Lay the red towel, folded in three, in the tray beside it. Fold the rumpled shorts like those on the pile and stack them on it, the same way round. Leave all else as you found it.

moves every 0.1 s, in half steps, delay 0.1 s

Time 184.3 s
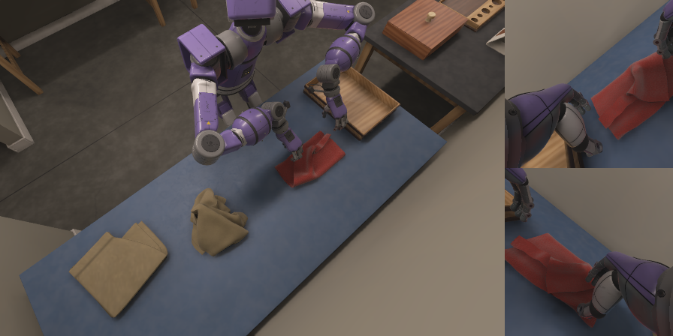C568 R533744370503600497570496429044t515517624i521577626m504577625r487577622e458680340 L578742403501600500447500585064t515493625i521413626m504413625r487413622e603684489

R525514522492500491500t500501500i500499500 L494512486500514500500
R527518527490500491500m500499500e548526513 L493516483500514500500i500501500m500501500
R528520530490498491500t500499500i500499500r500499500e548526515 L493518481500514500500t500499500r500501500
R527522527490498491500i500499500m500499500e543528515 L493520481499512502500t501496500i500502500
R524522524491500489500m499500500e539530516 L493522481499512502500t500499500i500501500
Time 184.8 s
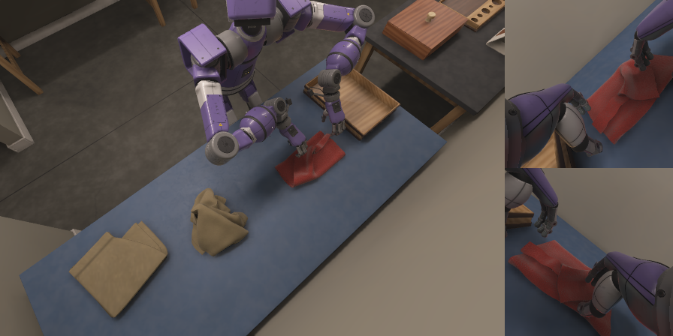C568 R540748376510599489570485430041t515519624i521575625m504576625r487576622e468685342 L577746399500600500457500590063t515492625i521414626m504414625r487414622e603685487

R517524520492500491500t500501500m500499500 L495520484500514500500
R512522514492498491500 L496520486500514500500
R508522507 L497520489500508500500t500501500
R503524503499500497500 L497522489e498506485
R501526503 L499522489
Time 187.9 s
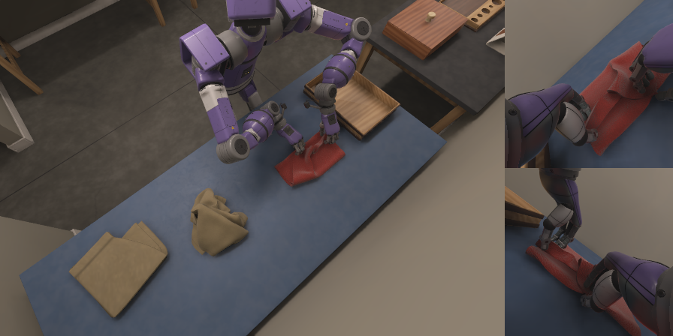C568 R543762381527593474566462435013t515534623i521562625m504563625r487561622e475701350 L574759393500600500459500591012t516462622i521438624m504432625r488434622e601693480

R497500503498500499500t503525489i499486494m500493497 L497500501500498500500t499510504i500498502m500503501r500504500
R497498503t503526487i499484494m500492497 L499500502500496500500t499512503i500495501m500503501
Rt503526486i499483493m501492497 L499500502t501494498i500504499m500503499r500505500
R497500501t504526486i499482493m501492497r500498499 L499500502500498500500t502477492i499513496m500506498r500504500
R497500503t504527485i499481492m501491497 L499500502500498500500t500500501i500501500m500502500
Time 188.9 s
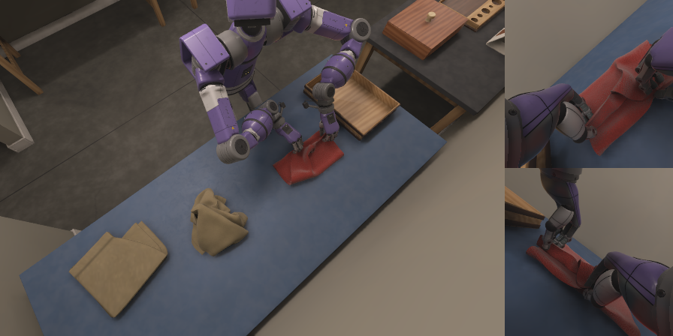C568 R542761383527592473566462435001t514544621i516560624m504559624r487557622e476702350 L574759394500600500454500589012t515468624i521438625m504443625r487446622e601694480

Lm500505500r500506500
Rr501498500 Lm500505500
Ri504479491 Lm500505500r500503499
Lt501498500i500501500m500501500r500497499
Lt502484495i499509497m500503497
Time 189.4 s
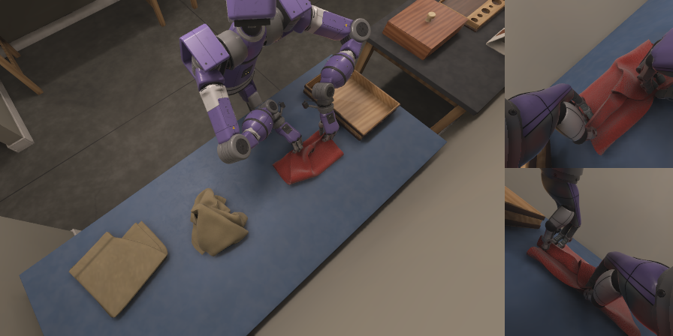C568 R542761383528592472566461436001t514544622i516560625m504559625r488556622e476702350 L574758395500600500454500589009t515468624i521438625m504451626r487453622e601694480

Ri503478491 Lt504470488i499517494m501507495r500497500
Lt505465482i499520492m501510494
hold
Rt504530483m500490495 Lm500513494r500501500
Lt504467482i499517492r500502500
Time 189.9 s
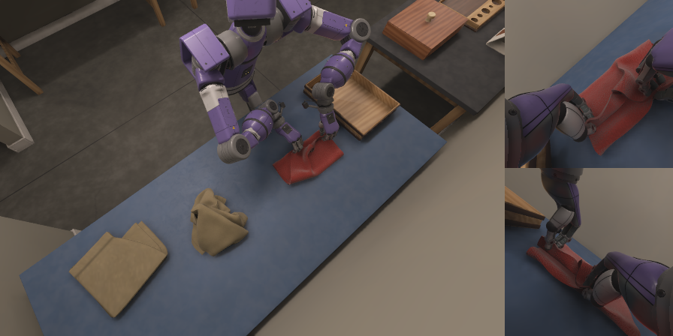C568 R542761383528592472566461436000t517544622i522560625m505559625r488556622e476702350 L574758395500600500454500589000t516461623i521444624m505449625r487450621e601694480

Rr500498499 Li498518492m500514493
Lt504466482r500502500
Lm500514493
Lt506466482i504519492
Lm502514493
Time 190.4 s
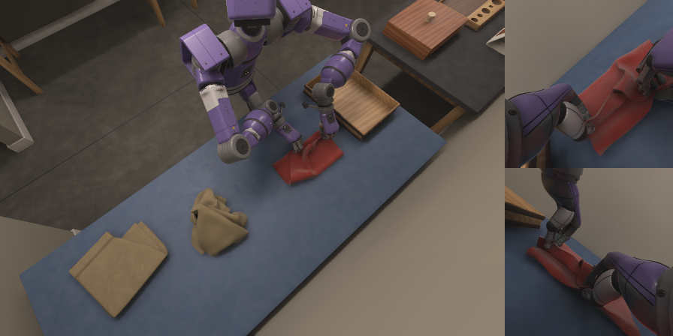C568 R542761383528592472566461436000t517544622i522560625m504559625r488556622e476702350 L574758395500600500454500589000t515461623i516444624m504450626r487452621e601694480

hold
Lt505465481r500501500
Lm502514492
R500498500502500501500
R501496498503500503500
R501492496505498506500
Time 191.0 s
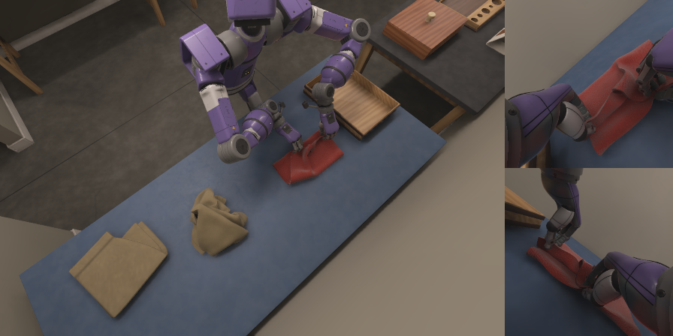C568 R542761383527592473566461436000t517544622i522560625m504559625r488556622e476702350 L574758395500600500454500589000t515462623i516444624m503451626r487453621e601694480

R502488494506498506500
R502486494506498506500r500498500
R502484494506498506500m500489496
R502486494506498506500
R502488494506498506500i498478490
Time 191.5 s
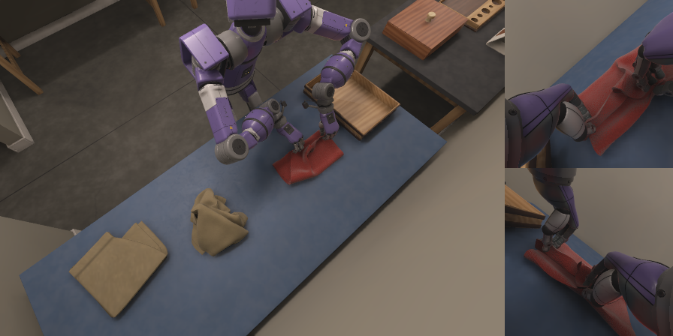C568 R542758382522595479569469435000t517544622i522559625m504558625r487555622e474697347 L574758395500600500454500589000t515462623i516444624m503451626r487453621e601694480

R501492496506498506500t503531482i498477490e499478491
R501494498m501490495e502484494
Re501494498
Rr500499500
hold
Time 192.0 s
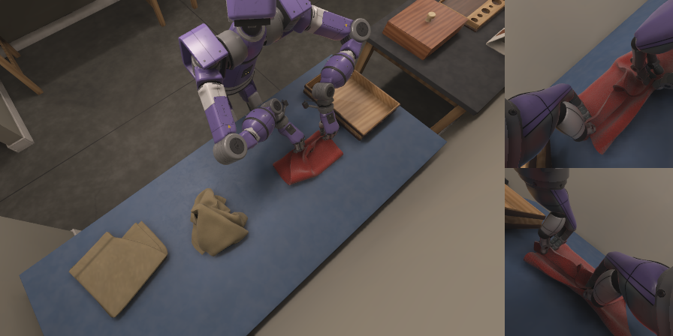C568 R542756381519597483571474434000t514543622i516559625m504557625r487554622e473694346 L574758395500600500454500589000t515462623i516444624m503451626r487453621e601694480

hold
R500504500501500503500
R500506500505500506500
R503510499506500506500
R503512499505500506500
R503510499505500506500
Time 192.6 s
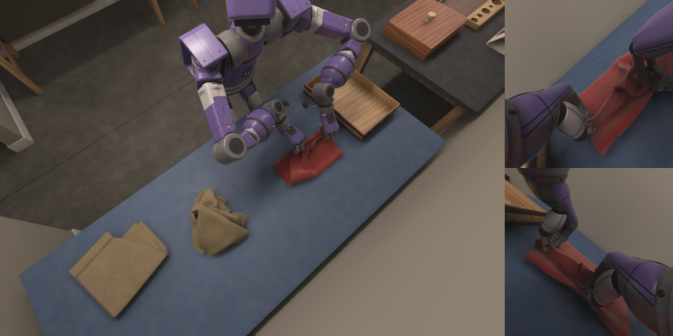C568 R542758381516598486572479434000t514543622i516559625m504557625r487554622e473694346 L574758395500600500454500589000t515462623i516444624m503451626r487453621e601694480

R503506499505500506500t505529485i504479492
R503504499505500506500t504522490i504483494m501493497
R501502498503500505500t503518492i502486495m500494497
R501500498503500503500t501513495i500489496m500496498r500501500
R503498499503500503500t499501499i500495498m500499499r500504500
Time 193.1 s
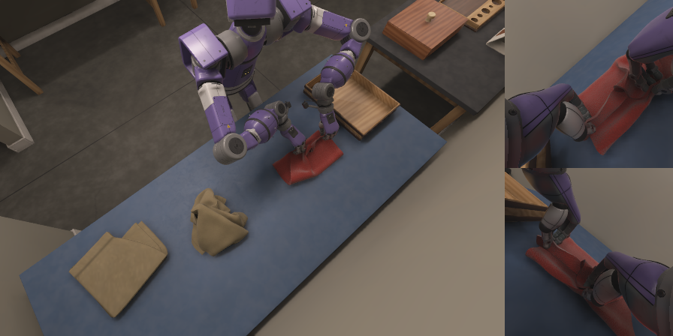C568 R542759381511599489573484433000t516543623i520559626m504557625r487554622e473693346 L574758395500600500454500589000t515462623i516444624m503451626r487453621e601694480

R503498499503500503500t499492501i501501500m500503500r500507499
R501500498503500503500t499492501i501500500m500502500r500505499
R501500498503500503500t499490501i501504500m500505501r500506500
R501500498503500503500t499494501i500503500m500503501r500503500
R503500499503500503500t500495500i500504500m500504500r500504500
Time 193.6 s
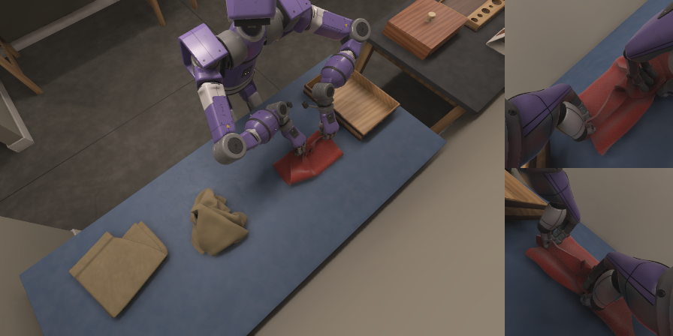C568 R543759381508599493573489433014t515532624i521561625m504562625r487562621e473692346 L574758395500600500454500589000t515462623i516444624m503451626r487453621e601694480

R503500499503500503500t500498500m500502500
R501500498503500505500t500497500i500504500m500504500r500504500
hold
R500500500501500503500m500502500
hold
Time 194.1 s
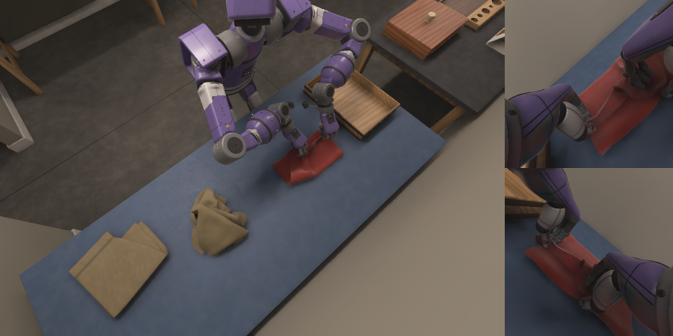C568 R543759380505600495573493432023t515528625i521566625m504566626r487566621e473691345 L574758395500600500454500589000t515462623i516444624m503451626r487453621e601694480

hold
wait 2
R500502500499500497500t500501500i500499500m500499500r500499500
Rt500502500i500498500m500498500r500498500
R500502500497500497500t501506498i500497499m500498499r500494500
R500502500497500497500t501513497i500494499m500497499
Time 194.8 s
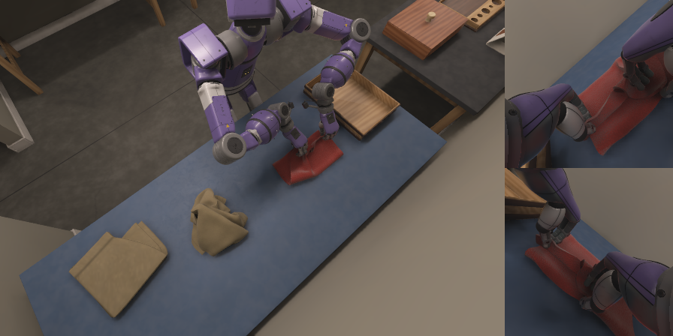C568 R543759380507600494573491433020t515530624i521564625m504565625r487564621e473692346 L574758395500600500454500589000t515462623i516444624m503451626r487453621e601694480

R500502500t502519494i499490497m500495498r500496500
R501500498499500497500t503524490i499487495m501493497
R503500497t503524488i499486494m501491497r500498500
Rt499487504i500506502m500499502r500499500
R503500499498500499500t500498501i500499500m500502501r500498500
